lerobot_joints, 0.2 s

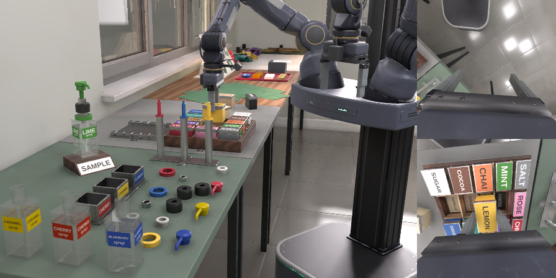R joints 35 42 34 103 -57 53 82, 459 -273 121, -1 0 -100, 76 65 0, 44. L joints -4 16 -2 109 -23 58 15, 410 237 259, 0 0 -100, 0 100 0, 110. Torso joints 530. Base. Camera 1390 1040 495, -54 -79 -29, -82 57 0
{"right_j1.pos": 34.5, "right_j2.pos": 42.3, "right_j3.pos": 34.4, "right_j4.pos": 103.1, "right_j5.pos": -56.5, "right_j6.pos": 53.4, "right_j7.pos": 82.0, "right_grip.pos": 40, "left_j1.pos": -4.2, "left_j2.pos": 15.8, "left_j3.pos": -2.1, "left_j4.pos": 109.3, "left_j5.pos": -23.2, "left_j6.pos": 57.8, "left_j7.pos": 15.1, "left_grip.pos": 100, "t1.pos": 530.3, "forward.pos": 0.0, "left.pos": 0.0, "turn_left.pos": 0.0}

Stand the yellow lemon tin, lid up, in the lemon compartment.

{"right_j1.pos": 34.2, "right_j2.pos": 43.7, "right_j3.pos": 32.9, "right_j4.pos": 103.3, "right_j5.pos": -58.1, "right_j6.pos": 51.6, "right_j7.pos": 83.3, "right_grip.pos": 35, "left_j1.pos": -4.2, "left_j2.pos": 15.8, "left_j3.pos": -2.1, "left_j4.pos": 109.4, "left_j5.pos": -23.1, "left_j6.pos": 57.8, "left_j7.pos": 15.1, "left_grip.pos": 100, "t1.pos": 530.5, "forward.pos": 0.1, "left.pos": -0.1, "turn_left.pos": 0.0}
